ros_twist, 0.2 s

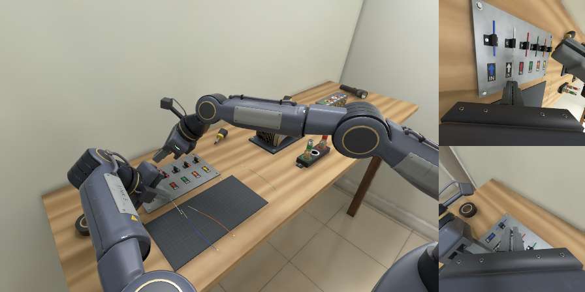R 728 205 97, 50 50 -71, 70 -71 0, 4. L 654 236 26, 7 -64 -77, -4 -77 64, 1. Camera 209 420 499, 63 -54 -56, -64 -77 1

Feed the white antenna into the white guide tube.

right_twist: {linear: {x: 0.000, y: 0.000, z: 0.000}, angular: {x: 0.00, y: 0.00, z: 0.00}}
right_gripper: {position: 0.007}
left_twist: {linear: {x: 0.093, y: 0.002, z: 0.001}, angular: {x: 0.27, y: 0.04, z: 0.07}}
left_gripper: {position: 0.004}
